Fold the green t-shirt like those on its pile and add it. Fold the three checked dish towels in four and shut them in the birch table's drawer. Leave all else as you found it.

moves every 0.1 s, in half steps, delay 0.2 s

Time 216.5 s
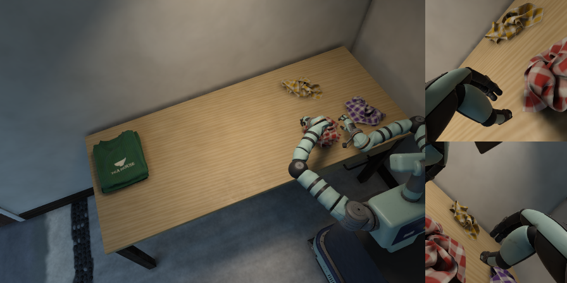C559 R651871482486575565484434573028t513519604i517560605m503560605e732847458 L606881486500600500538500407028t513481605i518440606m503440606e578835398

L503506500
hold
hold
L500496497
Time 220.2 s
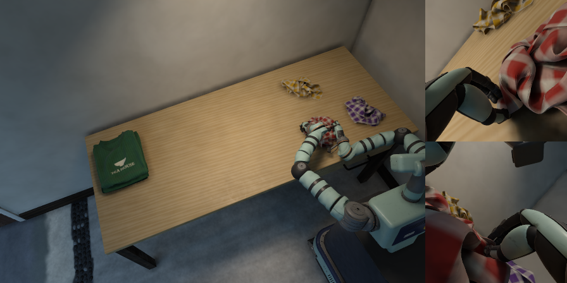C559 R647888490496564576496423564005t513531605i517549605m503548605e722861453 L609897488500600502540501408019t512478605i518446605m503447605e582844400

Rt500506500i500494500m500494500 Lt500492499i500506500m500506500
Rt500507499i500493498m500494499 Lt500492499i500506500m500506500
Rt501509497i500493498m500497498 Lt500494500i500506500m500506500
Rt502523492i498485494m501492496 Lt500495500i500507499m500506500
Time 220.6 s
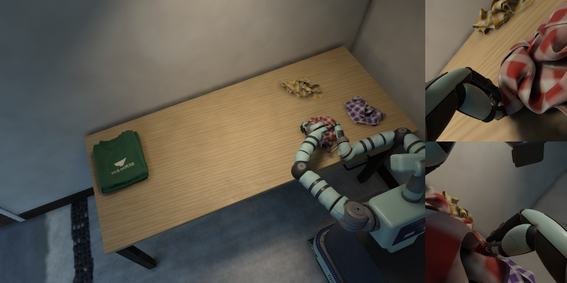C559 R647888490496564576496423564000t512534606i518544606m503542606e722861453 L608897488500600502540502408004t512470605i518453606m503455606e582844400

Rt504533484i497478489m501488493 Lt501495500i500507498m500506500
Rt504535482i496478488m501487493 Lt501493499i500506498
Rt505535482i495480489m501486493 Lt501491497i499506498m501504498
Ri496479488 Lt502479492i498514494m501508496
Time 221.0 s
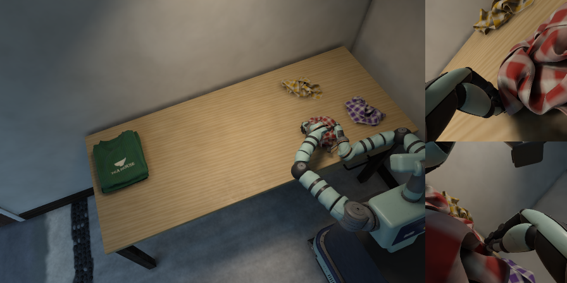C559 R647888490496564576496423564000t512536605i519540605m504542606e722861453 L608897488499600502540502408000t512468606i518457606m503459607e582844400

L501504496t504469484i496521489m501511493
Lt505467482i497524487m501512492
Rm502487492 Lm501509494
Lt506470483i497521488
